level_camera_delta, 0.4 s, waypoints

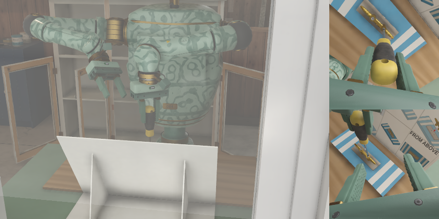R -163 390 1237, 43 65 -62, -70 -20 -69, 60. L -47 449 1170, 0 100 0, -92 0 -38, 33. Base. Camera 681, 0 34 94, 100 0 0

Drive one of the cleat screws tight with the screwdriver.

R500500500 L500502502500603500490
